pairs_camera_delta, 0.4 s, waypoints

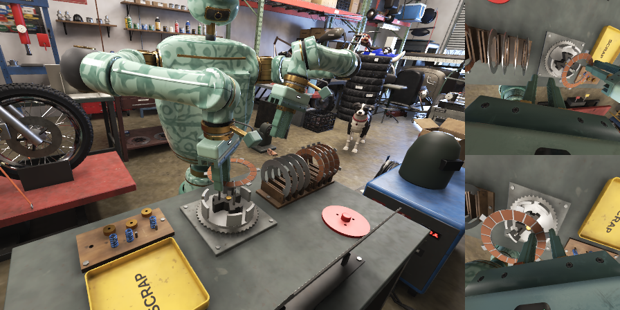R -25 61 547, 3 87 50, -40 47 -79, 27. L 126 -61 644, -28 92 26, -76 -5 -65, 20. Base. Camera 1304, 6 -90 -43

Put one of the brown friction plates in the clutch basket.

R: position x=-8 y=+49 z=+20 rotation rx=-3.9 ry=-2.7 rz=+5.1 grip=-26 | L: position x=+13 y=+46 z=+32 rotation rx=+9.0 ry=+6.0 rz=-11.2 | base forward=+0 left=+0 turn_left=+0.0
